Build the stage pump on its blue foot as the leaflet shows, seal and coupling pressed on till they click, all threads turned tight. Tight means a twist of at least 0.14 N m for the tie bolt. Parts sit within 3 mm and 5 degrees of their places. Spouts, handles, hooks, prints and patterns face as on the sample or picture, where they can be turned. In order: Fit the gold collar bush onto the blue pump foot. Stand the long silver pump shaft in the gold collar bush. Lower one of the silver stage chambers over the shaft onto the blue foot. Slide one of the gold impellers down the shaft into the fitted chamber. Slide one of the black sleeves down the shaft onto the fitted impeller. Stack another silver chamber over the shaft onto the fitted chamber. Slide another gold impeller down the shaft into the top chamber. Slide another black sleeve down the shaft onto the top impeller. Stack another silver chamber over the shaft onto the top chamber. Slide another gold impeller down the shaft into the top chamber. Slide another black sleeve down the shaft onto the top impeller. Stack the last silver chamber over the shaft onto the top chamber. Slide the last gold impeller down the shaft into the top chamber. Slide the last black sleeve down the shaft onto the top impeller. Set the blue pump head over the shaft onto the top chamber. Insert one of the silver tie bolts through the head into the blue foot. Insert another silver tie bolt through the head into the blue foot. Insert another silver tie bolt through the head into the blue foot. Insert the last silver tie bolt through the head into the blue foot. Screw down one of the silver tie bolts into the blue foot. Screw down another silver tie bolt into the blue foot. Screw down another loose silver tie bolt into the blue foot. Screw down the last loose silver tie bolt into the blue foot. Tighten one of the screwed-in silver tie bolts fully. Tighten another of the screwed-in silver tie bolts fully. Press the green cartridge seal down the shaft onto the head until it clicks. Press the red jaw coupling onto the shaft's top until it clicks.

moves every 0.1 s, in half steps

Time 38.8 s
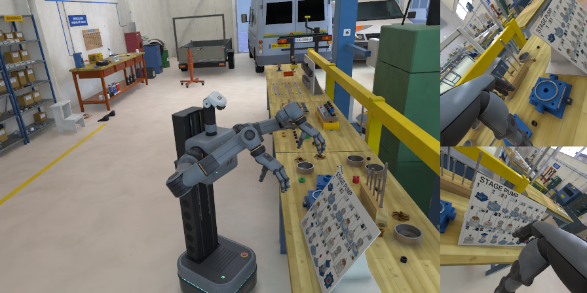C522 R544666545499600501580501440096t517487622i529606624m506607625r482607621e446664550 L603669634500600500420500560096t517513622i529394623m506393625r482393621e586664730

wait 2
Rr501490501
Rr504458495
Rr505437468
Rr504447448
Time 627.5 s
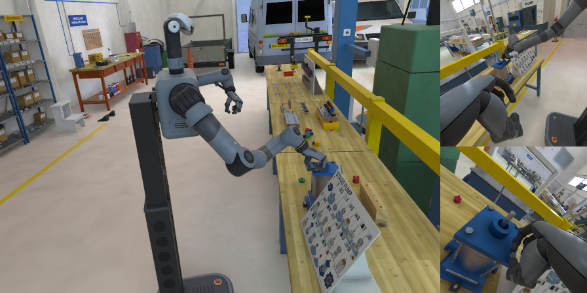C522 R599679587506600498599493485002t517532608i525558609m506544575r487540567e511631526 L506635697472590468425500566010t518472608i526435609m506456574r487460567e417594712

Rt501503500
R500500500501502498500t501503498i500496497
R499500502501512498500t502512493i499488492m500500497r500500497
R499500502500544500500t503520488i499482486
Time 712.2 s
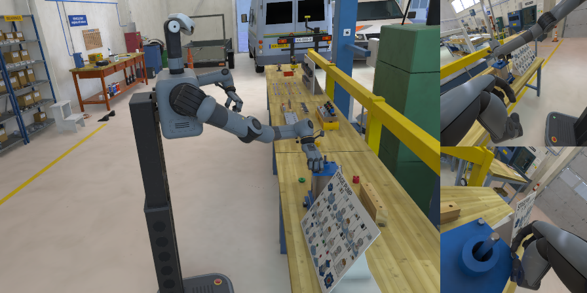C522 R598680587500600493511493401003t510532607i525558610m506545563r486543556e522614566 L506635697472590468425500566010t518472608i526435609m506456574r487460567e417594712

Rt504492501i501509499m500499505r500499505
Rt506492501i501509499m500498507
Rt507494501i500504499m500498507r500499505
Rt506496501i500499500m500500506r500499505
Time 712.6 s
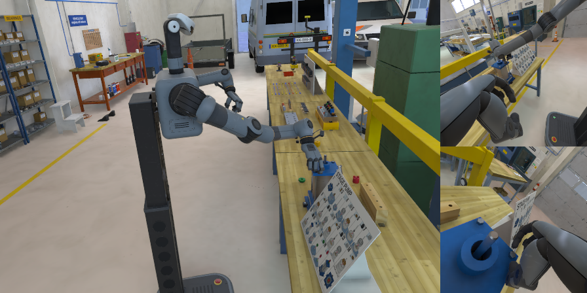C522 R597679587500600493511493401014t516525607i526568609m506543570r487542561e522614566 L506635697472590468425500566010t518472608i526435609m506456574r487460567e417594712

Rt505498500m500500505r500499505
Rt503500500r500499504
Rm500500502
Rt500501500
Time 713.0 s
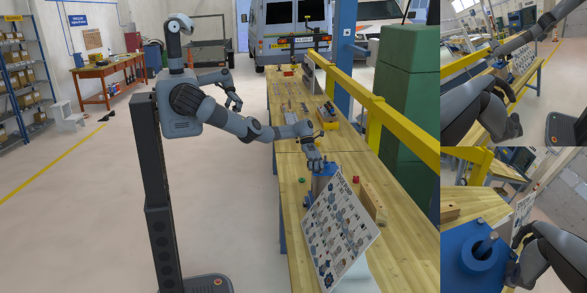C522 R598680587500600493511493401013t520524607i526565609m506543575r487540567e522614566 L506635697472590468425500566010t518472608i526435609m506456574r487460567e417594712

Rt499501500
R500494500t498502500
R499486502
R499478502t498502501e508498486
R499476502e511498481
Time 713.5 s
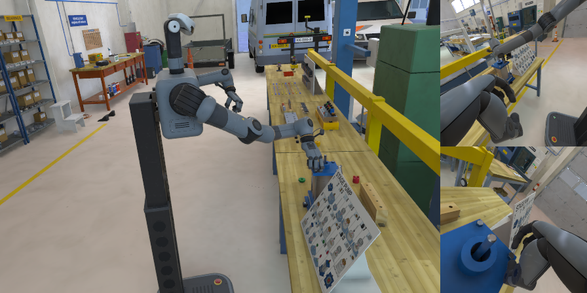C522 R598677588500600493511493401012t518526607i526565609m506543575r487540567e523614564 L506635697472590468425500566010t518472608i526435609m506456574r487460567e417594712

R500482500e507498488
hold
hold
hold
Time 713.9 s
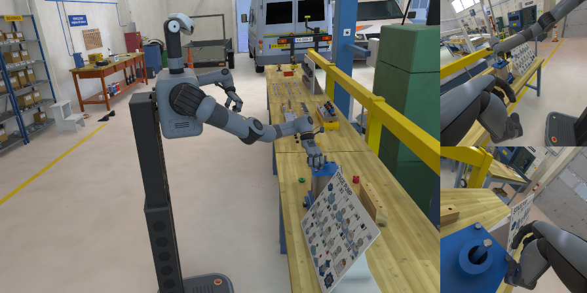C522 R598675588500600493511493401011t518527608i526565609m506543575r487540567e523614563 L506635697472590468425500566010t518472608i526435609m506456574r487460567e417594712

R500490500
R500478500
R498466499
R499460497
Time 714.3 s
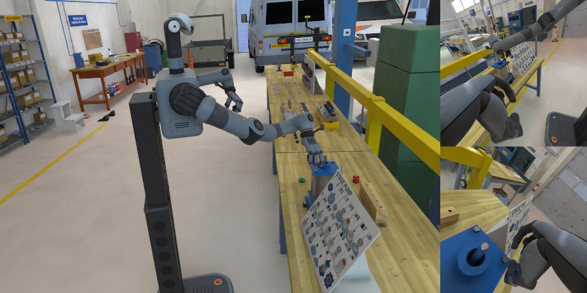C522 R598670588500600493511493401011t518527608i526565609m506543575r487540567e524614561 L506635697472590468425500566010t518472608i526435609m506456574r487460567e417594712

R499464497
R500474500
R500488500
R500496500
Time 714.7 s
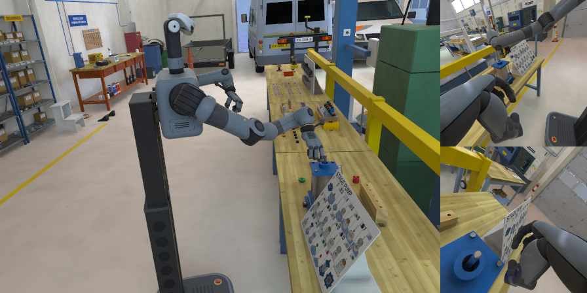C522 R598665588500600493511493401011t518527608i526565609m506543575r487540567e525614560 L506635697472590468425500566010t518472608i526435609m506456574r487460567e417594712

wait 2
Rt500500501i500501502
Rt499494507i501510510m500501511
Rt499480515i502525516m500515534
Rt499469514i503533512m500538546
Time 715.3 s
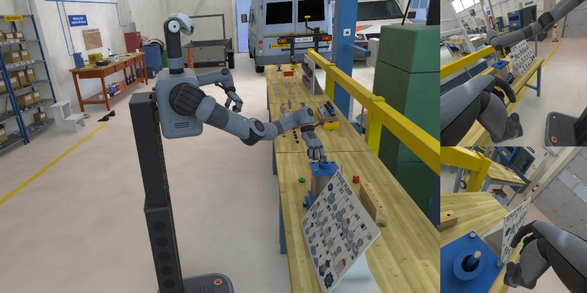C522 R598665588500600493511493401023t517521615i526576620m506544588r487540567e525614560 L506635697472590468425500566010t518472608i526435609m506456574r487460567e417594712

Rt500469507i502528504m500558537
Rt501477499m500545517
Rt501489498i501507498m500527502
Rt500495499i500504499m500513499
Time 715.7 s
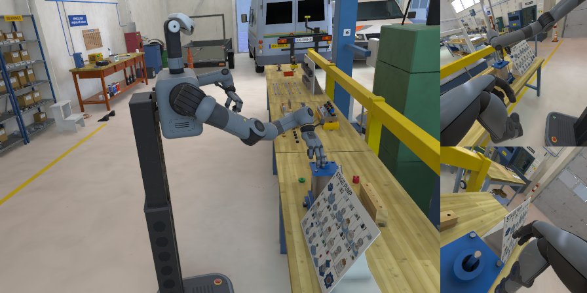C522 R598665588500600493511493401096t517489622i529604624m506599625r487540567e525614560 L506635697472590468425500566010t518472608i526435609m506456574r487460567e417594712

hold
Ri500501500
B500500505
B500500516
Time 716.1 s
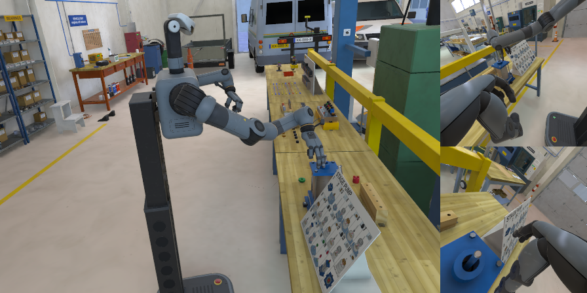C522 R598665588500600493512493401096t517487622i529607623m506607624r487540567e525614560 L506635697472590468424500565010t518472608i526435609m506456574r487460567e416594711

B500500530
R498498503 L496500502 B500500543
B500500553
R497498505 B500500561
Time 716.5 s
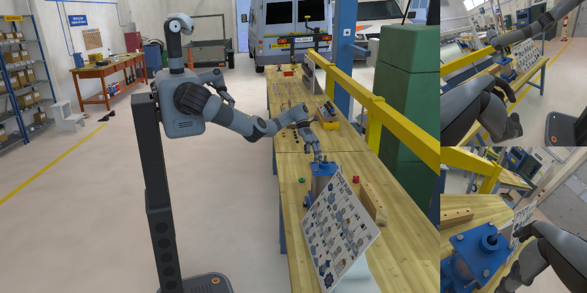C522 R597665606501600493523493403096t517487622i529606623m506607624r487540567e528614570 L493635704476590465417500556010t518472608i526435609m506456574r487460567e403594708

B500500568
R500500500 L498500499 B500500574
R500500500 B500500578
B500500579
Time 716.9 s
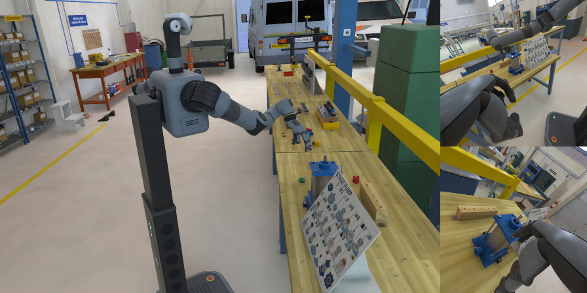C522 R590665640502600493543493410096t517487622i529606623m506607624r487540567e530614590 L467635713484590460407500538010t518472608i526435609m506456574r487460567e378594698

R498498501 B500500578
B500500575
B500500570
B500500563
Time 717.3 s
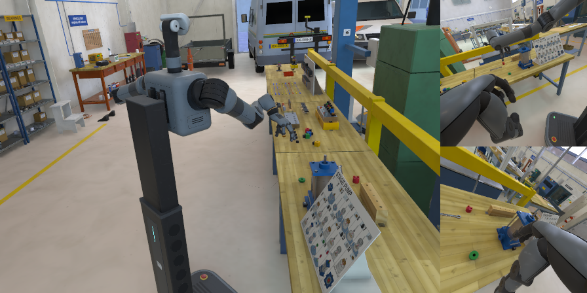C522 R575665673504600494562492422096t517487622i529606623m506607624r487540567e528613610 L439635717493590458401500516010t518472608i526435609m506456574r487460567e356594681

R503500496 B500500554
B500500544
R503500497 B500500532
B500500520
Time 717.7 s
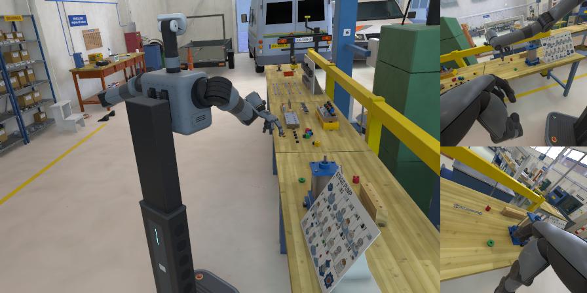C522 R562665690505600494572492431096t517487622i529606623m506607624r487540567e524614622 L421635715499590457400500502010t518472608i526435609m506456574r487460567e344594669

R503500497 L504498500
R505502496
hold
R502500499
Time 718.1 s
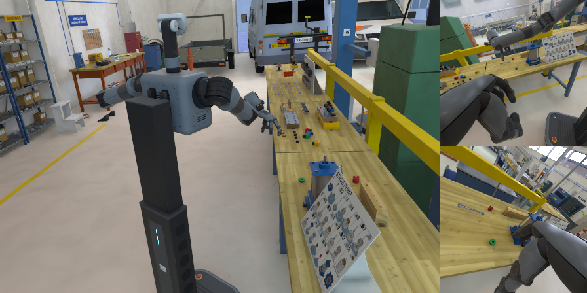C522 R561665691505600494573493432096t517487622i529606623m506607624r487540567e524614623 L420635715500590457400500501010t518472608i526435609m506456574r487460567e343594668

hold
hold
hold
hold
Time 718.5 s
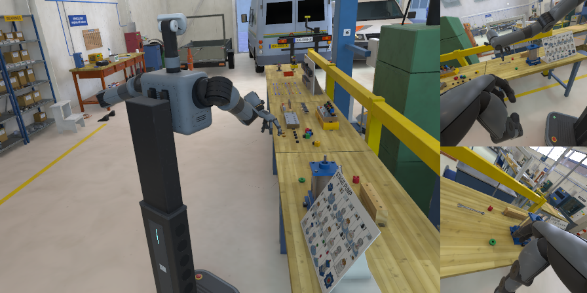C522 R561665691505600494573493432096t517487622i529606623m506607624r487540567e524614623 L420635715499590457400500501010t518472608i526435609m506456574r487460567e343594668

L502500499
hold
Rt500503501i500497501m500497500
R503506497500496500500t500508501i499492501m500491500
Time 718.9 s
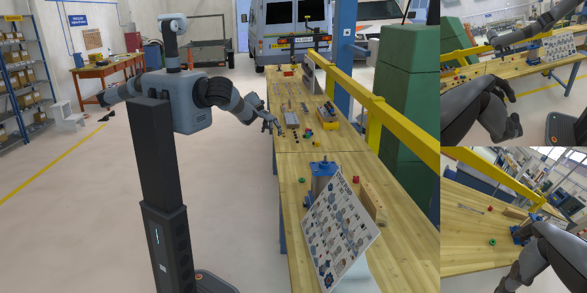C522 R561665691505600494573493432096t517488622i529606624m506607624r487540567e524614623 L420635715499590457400500501010t518472608i526435609m506456574r487460567e343594668

R508514493500490500500t500512501i499489501m500487500
R519526487501482502500t500511501i499488500m500487500
R528536482501474502500t500512500i499488500m500487500
R536548475501468502500t500513500i499488500m500488500
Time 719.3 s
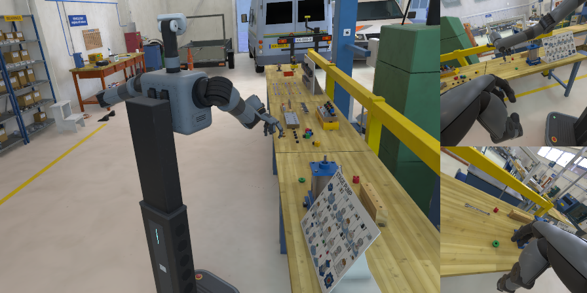C522 R565670689505600495581493442073t517501624i528591625m506591624r487540567e527618617 L420635716500590457400500501010t518472608i526435609m506456574r487460567e343594668

R541554471501464502500t500508500i500495500m500493500
R544558468501460502500t500511500i500494500m500495500r500500499
R545558465501460502500t500501500i500498500m500498500r500500501
R548560462501462504500t500505500i500497500m500497500r500500499
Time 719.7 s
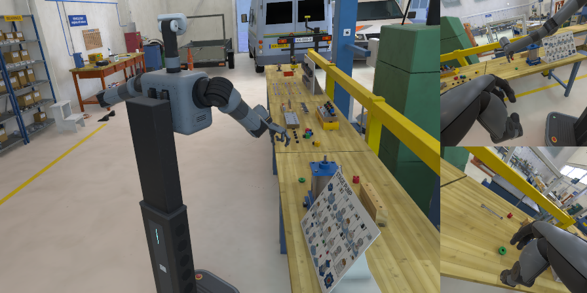C522 R574682683504600496594495467054t517513624i527583625m506583624r487540566e534624603 L420635715500590457400500501010t518472608i526435609m506456574r487460567e343594668

R552560460501462504500t501520497i499489499m500489498r500500498
R553560458501460502500t500504500i500497500m500498500r500500499e534506433
R553560458501460502500t500496500i500501500r500500501e532500436
R553560458501462504500
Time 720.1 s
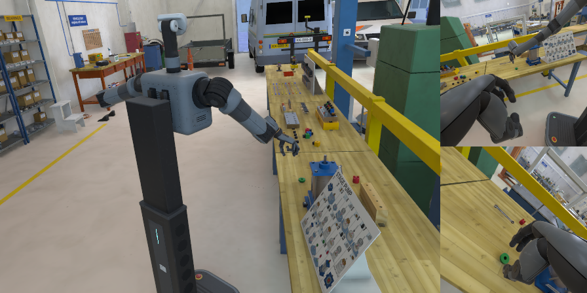C522 R585695674503600497600497496043t517519623i526578625m506579624r487540566e541626590 L420635715500590457400500501010t518472608i526435609m506456574r487460567e343594668

R553560458501462504500
R553558458503462501500
R553558458503462501500
R550554461501466502500
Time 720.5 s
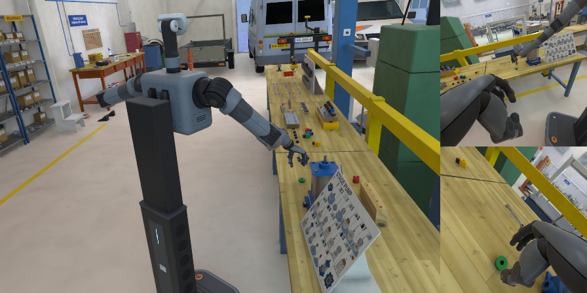C522 R596708665501600498597499524051t517513623i527581625m506580624r487540567e544625580 L420635715500590457400500501010t518472608i526435609m506456574r487460567e343594668

R544546468501470502500
R531532479503478501500
R518518485503488501500
R506508494
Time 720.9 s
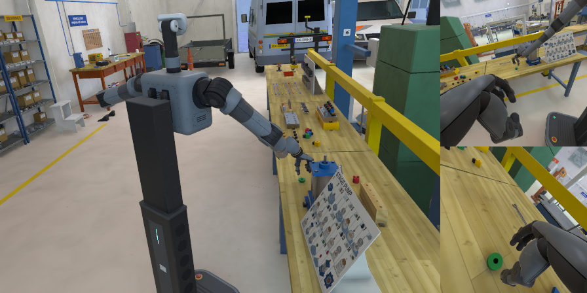C522 R603716660500600499592501540051t517513623i527581625m506580624r487540567e545625578 L420635715499590457400500501010t518472608i526435609m506456574r487460567e343594668

R501502497500498500500
hold
hold
R499506504
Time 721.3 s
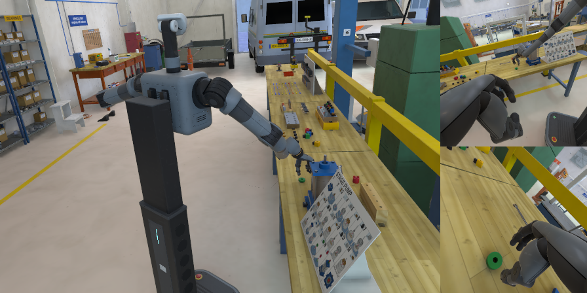C522 R603716659500600499591501541051t517513623i527581625m506580624r487540567e545625578 L420635715500590457400500501010t518472608i526435609m506456574r487460567e343594668

R496514508
R493522515
R490530520
R491534518
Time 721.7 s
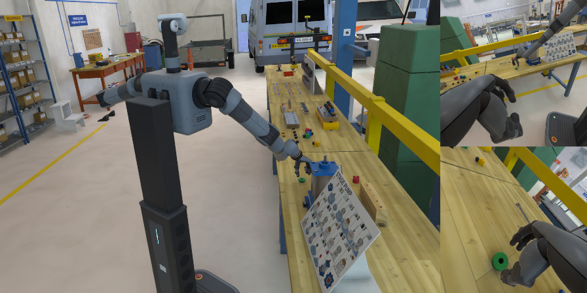C522 R602721662500600499591501541051t517513623i527581625m506580624r487540567e542627584 L420635715499590457400500501010t518472608i526435609m506456574r487460567e343594668

R493534511
R498530505
R501526502t500503500i500497500m500498500
R500516500t500505500i500495500m500495500
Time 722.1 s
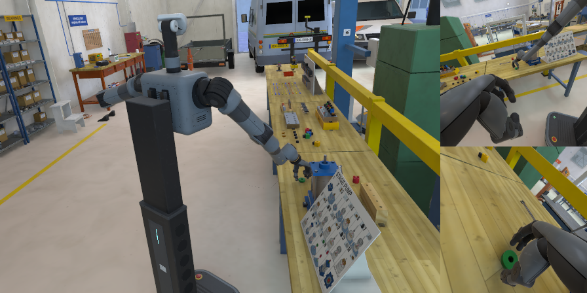C522 R601727664500600499591501541051t517513623i527581625m506580624r487540567e536628593 L420635715499590457400500501010t518472608i526435609m506456574r487460567e343594668

R500508500t500505500
Rt500505500i500495500m500495500
R500502500t500504500i500495500m500495500
Rt500504500i500495500
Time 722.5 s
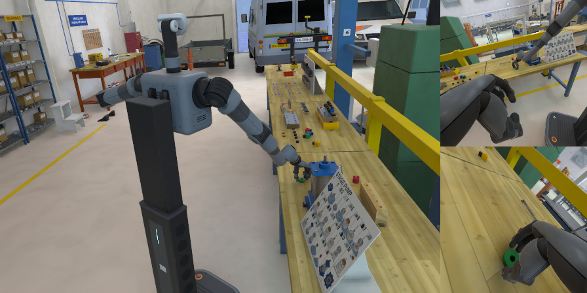C522 R601728664500600499591501541039t517519623i526574625m506574624r487540567e535628595 L420635715499590457400500501010t518472608i526435609m506456574r487460567e343594668

Rt500503500i500495500m500495500
Rt500499500i500495500m500500501
Ri500495500m500501500
Rt500501500i500500499m500499500
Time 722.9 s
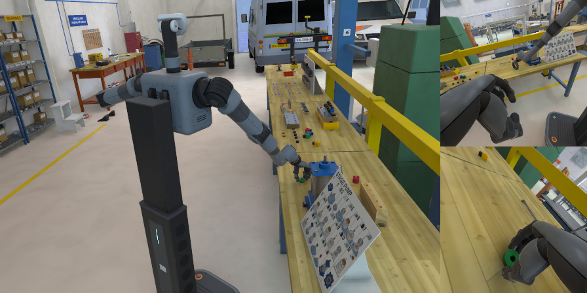C522 R601728664500600499591500541036t517518624i526569625m506572625r487540567e535628596 L420635715499590457400500501010t518472608i526435609m506456574r487460567e343594668

R501500497t501518496i500494498m500491497r500500499
Rt503531492i499489497m500485495r500500497
Rt502527493m500488496
R500500500t503528492i499487497m500485495r500500497
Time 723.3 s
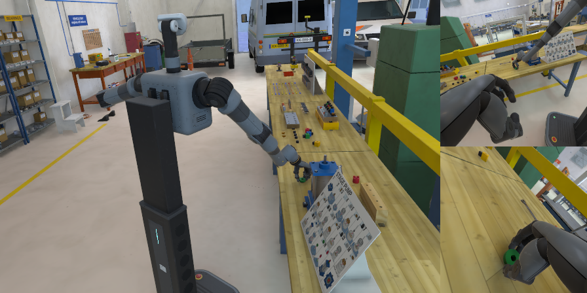C522 R601729664500600499591500541031t517523623i526569624m506571625r487540564e535628595 L420635715499590457400500501010t518472608i526435609m506456574r487460567e343594668

Rt503528491i499486496m500485494r500500497
Rt503530490i499486496m500484494r500500497
Ri499485496r500500497
Rt503531490r500500497
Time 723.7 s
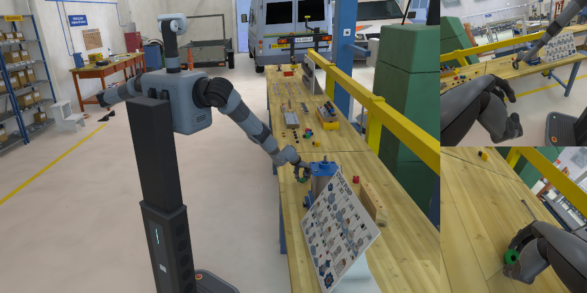C522 R601729664500600499591500541030t517523623i525569624m506571624r487540561e535628595 L420635715499590457400500501010t518472608i526435609m506456574r487460567e343594668

R500496500t503532489m500483493
R500490500i499484495r500501497
R502484499t504533488m500482493
R500472500t505534488
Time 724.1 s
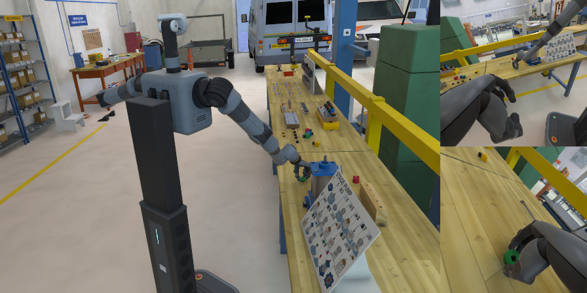C522 R601727664500600499591500541030t516523623i525568624m506571624r487541557e536628593 L420635715499590457400500501010t518472608i526435609m506456574r487460567e343594668

R500460500500502500500t505535487i499484495r500501499e535488456
R499458498i499483495m500481493r500502499e532486459
R499470498t505536486m500481492
R500482500t505537485i499482494
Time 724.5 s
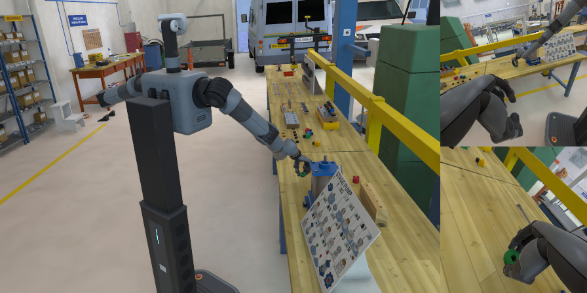C522 R601719664500600499592500540030t517523623i525568624m506571624r486543556e542626585 L420635715499590457400500501010t518472608i526435609m506456574r487460567e343594668

Rm500480492
Rt505538485i498481494
hold
hold
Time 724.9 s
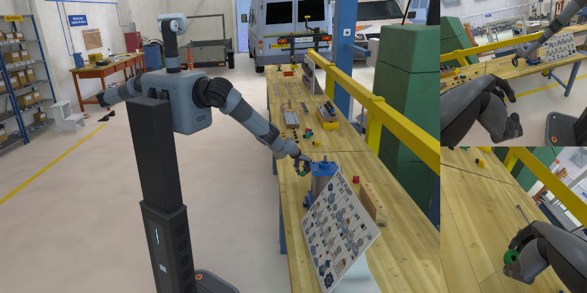C522 R601718664500600499592500540030t517523623i525568624m506571624r486543556e543626584 L420635715499590457400500501010t518472608i526435609m506456574r487460567e343594668

R500488494500502500500
R502476489500504500500
R503454478500510500500
R504432469500514500500
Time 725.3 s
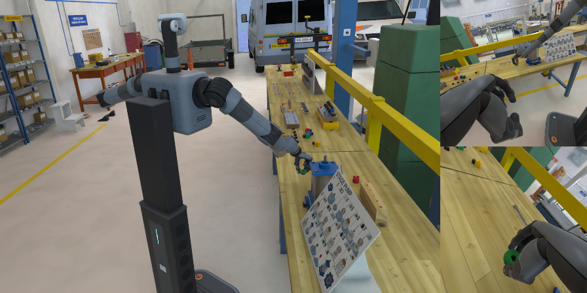C522 R602713661500600499593500537030t517523623i525568624m506571624r486543556e545625579 L420635715499590457400500501010t518472608i526435609m506456574r487460567e343594668

R505414460500518500500e531472432
R503404454500520500500e531466432
R505398454500522500500
R505398454499522503500
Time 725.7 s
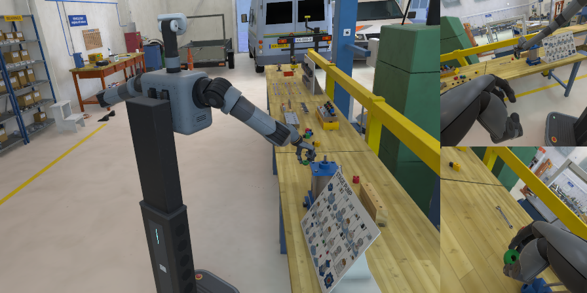C522 R603693652501600500597500523030t517523623i525568624m506571624r486543556e551618564 L420635715499590457400500501010t518472608i526435609m506456574r487460567e343594668

R506398456499522503500
R506398456498522501500
R505400454498522501500e517458458
R504402452500522500500
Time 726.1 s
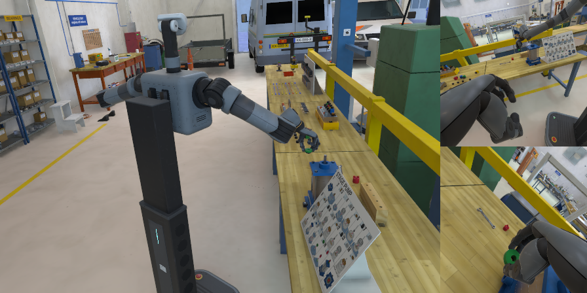C522 R604671643500600499600500507030t517523623i525568624m506571624r486543556e554611554 L420635715500590457400500501010t518472608i526435609m506456574r487460567e343594668

R506410445500522500500
R508424438499522503500
R509446425499522503500
R510466409498522501500
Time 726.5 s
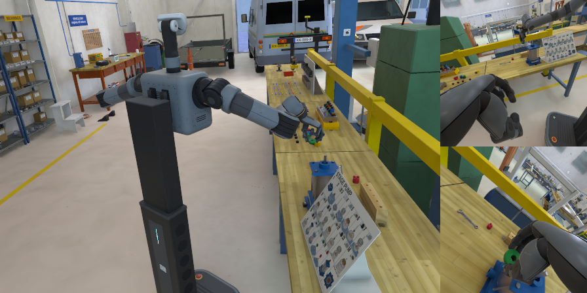C522 R605655629500600500600500491030t517523623i525568624m506571624r486543556e555603544 L420635715500590457400500501010t518472608i526435609m506456574r487460567e343594668

R512484396498522501500e485452429
R513492392500520500500
R513496392500520500500t506538484m500479491
R512500396498520501500
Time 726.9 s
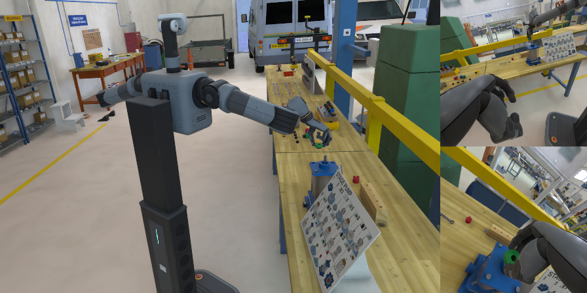C522 R608653607500600500597500476030t517523623i525568624m506571624r486543556e551592528 L420635715499590457400500501010t518472608i526435609m506456574r487460567e343594668

R510506409498518501500
R509512429500516500500
R506514456500510500500
R503514478
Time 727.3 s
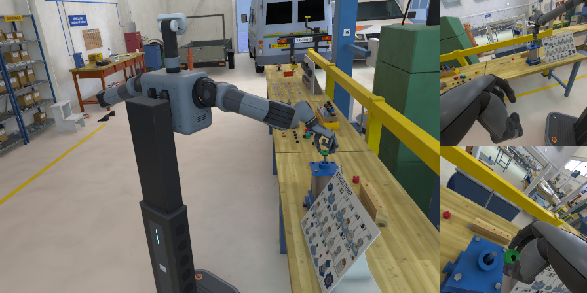C522 R609654591500600500594500465029t518524623i525569624m506571624r486543556e546586520 L420635715500590457400500501010t518472608i526435609m506456574r487460567e343594668

R501508491498502501500
hold
hold
hold
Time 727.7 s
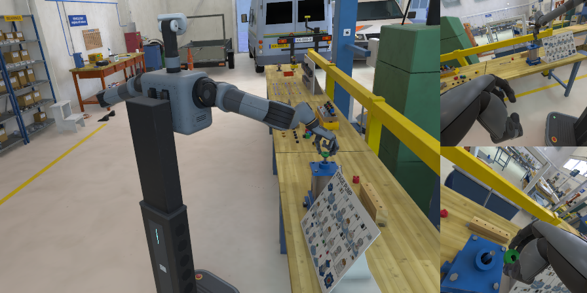C522 R609655590499600499593500464029t518524623i525569624m506571624r486543556e546586520 L420635715499590457400500501010t518472608i526435609m506456574r487460567e343594668

R503500508
R505502515e508506510
R507504527e513514519
R511504536
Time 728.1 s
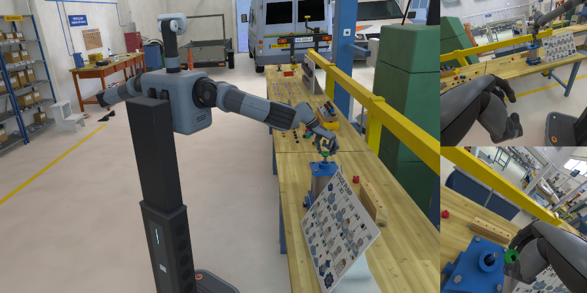C522 R610656593499600499593500464029t518524623i525569624m506571624r486543556e548588522 L420635715500590457400500501010t518472608i526435609m506456574r487460567e343594668

R511506536499500498500
R509508531
R504512518
R502514506
